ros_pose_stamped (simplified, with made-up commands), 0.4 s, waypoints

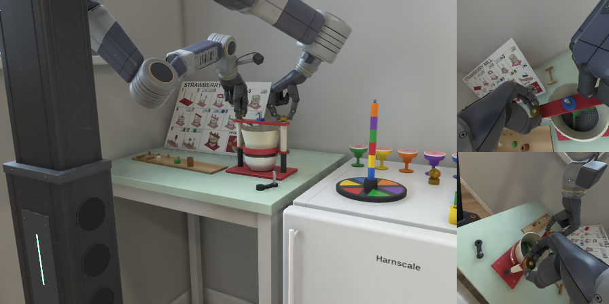R 570 -128 1037, 0 -1 -100, -25 97 -1, 20, tips 14 28 124, 24 62 125, 6 63 125, -9 40 65, -21 39 58. L 572 26 1037, -1 0 -100, -97 -25 1, 19, tips 16 -30 124, 24 -63 126, 6 -64 125, -10 -40 63, -21 -40 57. Base. Camera -564 -654 1218, 82 53 -23, 53 -85 -3
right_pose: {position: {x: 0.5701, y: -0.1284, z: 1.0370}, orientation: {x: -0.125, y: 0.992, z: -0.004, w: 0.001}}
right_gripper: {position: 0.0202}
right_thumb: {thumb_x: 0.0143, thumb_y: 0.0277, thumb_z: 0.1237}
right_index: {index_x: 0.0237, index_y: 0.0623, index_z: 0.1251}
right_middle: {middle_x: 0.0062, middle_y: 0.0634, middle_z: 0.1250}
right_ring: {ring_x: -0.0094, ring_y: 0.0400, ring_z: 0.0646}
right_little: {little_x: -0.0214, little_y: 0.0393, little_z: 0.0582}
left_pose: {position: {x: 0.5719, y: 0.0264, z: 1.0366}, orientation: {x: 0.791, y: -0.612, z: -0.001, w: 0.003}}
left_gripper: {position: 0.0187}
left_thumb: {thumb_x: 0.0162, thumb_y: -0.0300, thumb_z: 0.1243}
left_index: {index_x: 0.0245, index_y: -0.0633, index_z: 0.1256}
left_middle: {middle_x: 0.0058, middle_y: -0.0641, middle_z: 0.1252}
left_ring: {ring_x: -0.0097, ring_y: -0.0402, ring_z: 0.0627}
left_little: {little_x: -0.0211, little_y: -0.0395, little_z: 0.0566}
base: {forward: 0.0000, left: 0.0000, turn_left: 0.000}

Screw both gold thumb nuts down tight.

right_pose: {position: {x: 0.5691, y: -0.1282, z: 1.0372}, orientation: {x: 0.277, y: 0.961, z: -0.001, w: 0.002}}
right_gripper: {position: 0.0046}
right_thumb: {thumb_x: 0.0172, thumb_y: 0.0430, thumb_z: 0.1202}
right_index: {index_x: 0.0224, index_y: 0.0538, index_z: 0.1232}
right_middle: {middle_x: 0.0063, middle_y: 0.0561, middle_z: 0.1219}
right_ring: {ring_x: -0.0099, ring_y: 0.0399, ring_z: 0.0602}
right_little: {little_x: -0.0206, little_y: 0.0398, little_z: 0.0552}
left_pose: {position: {x: 0.5731, y: 0.0261, z: 1.0371}, orientation: {x: 0.487, y: -0.873, z: 0.003, w: 0.002}}
left_gripper: {position: 0.0038}
left_thumb: {thumb_x: 0.0160, thumb_y: -0.0476, thumb_z: 0.1190}
left_index: {index_x: 0.0224, index_y: -0.0548, index_z: 0.1231}
left_middle: {middle_x: 0.0058, middle_y: -0.0570, middle_z: 0.1226}
left_ring: {ring_x: -0.0097, ring_y: -0.0402, ring_z: 0.0588}
left_little: {little_x: -0.0208, little_y: -0.0402, little_z: 0.0538}
base: {forward: 0.0002, left: 0.0000, turn_left: 0.000}
